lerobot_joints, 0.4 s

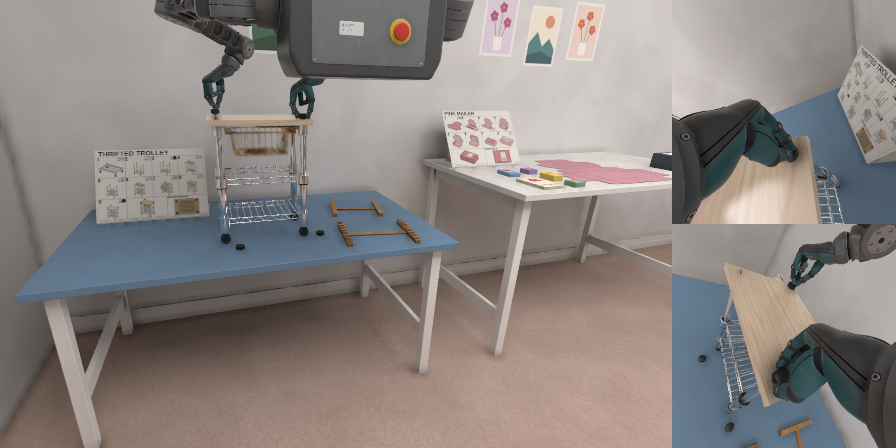R joints 113 27 -122 123 56 -41 71, 429 19 439, 0 -1 -100, 73 69 0, 22, tips 14 26 124, 24 62 125, 6 64 125, -10 41 63. L joints 97 27 -110 66 82 -107 144, 618 290 460, 1 -1 -100, 31 -95 2, 0, tips 15 -42 124, 24 -50 125, 6 -50 125, -10 -42 60. Torso joints 445. Base. Camera -856 325 529, 89 -30 -34, -31 -95 2
{"right_j1.pos": 112.8, "right_j2.pos": 26.8, "right_j3.pos": -122.5, "right_j4.pos": 122.8, "right_j5.pos": 56.1, "right_j6.pos": -41.3, "right_j7.pos": 71.3, "right_grip.pos": 23, "right_thumb_x.pos": 13.8, "right_thumb_y.pos": 25.6, "right_thumb_z.pos": 124.0, "right_index_x.pos": 24.0, "right_index_y.pos": 62.0, "right_index_z.pos": 124.9, "right_middle_x.pos": 6.0, "right_middle_y.pos": 63.8, "right_middle_z.pos": 125.0, "right_ring_x.pos": -9.9, "right_ring_y.pos": 40.6, "right_ring_z.pos": 62.6, "left_j1.pos": 97.4, "left_j2.pos": 27.1, "left_j3.pos": -110.3, "left_j4.pos": 66.5, "left_j5.pos": 82.1, "left_j6.pos": -107.0, "left_j7.pos": 144.3, "left_grip.pos": 0, "left_thumb_x.pos": 15.2, "left_thumb_y.pos": -42.1, "left_thumb_z.pos": 124.0, "left_index_x.pos": 24.1, "left_index_y.pos": -50.2, "left_index_z.pos": 125.4, "left_middle_x.pos": 5.6, "left_middle_y.pos": -49.9, "left_middle_z.pos": 125.0, "left_ring_x.pos": -10.3, "left_ring_y.pos": -41.6, "left_ring_z.pos": 60.2, "t1.pos": 445.4, "forward.pos": 0.0, "left.pos": 0.0, "turn_left.pos": 0.0}

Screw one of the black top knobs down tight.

{"right_j1.pos": 110.2, "right_j2.pos": 21.1, "right_j3.pos": -118.3, "right_j4.pos": 123.7, "right_j5.pos": 53.2, "right_j6.pos": -62.4, "right_j7.pos": 98.0, "right_grip.pos": 7, "right_thumb_x.pos": 17.8, "right_thumb_y.pos": 43.6, "right_thumb_z.pos": 119.0, "right_index_x.pos": 22.0, "right_index_y.pos": 53.0, "right_index_z.pos": 121.9, "right_middle_x.pos": 6.0, "right_middle_y.pos": 53.8, "right_middle_z.pos": 121.0, "right_ring_x.pos": -9.9, "right_ring_y.pos": 41.6, "right_ring_z.pos": 57.6, "left_j1.pos": 97.4, "left_j2.pos": 27.1, "left_j3.pos": -110.3, "left_j4.pos": 66.5, "left_j5.pos": 82.1, "left_j6.pos": -107.0, "left_j7.pos": 144.3, "left_grip.pos": 0, "left_thumb_x.pos": 16.1, "left_thumb_y.pos": -45.8, "left_thumb_z.pos": 123.0, "left_index_x.pos": 23.9, "left_index_y.pos": -48.8, "left_index_z.pos": 125.1, "left_middle_x.pos": 6.0, "left_middle_y.pos": -48.2, "left_middle_z.pos": 124.2, "left_ring_x.pos": -10.2, "left_ring_y.pos": -41.4, "left_ring_z.pos": 60.0, "t1.pos": 445.2, "forward.pos": 0.0, "left.pos": -0.2, "turn_left.pos": 0.0}
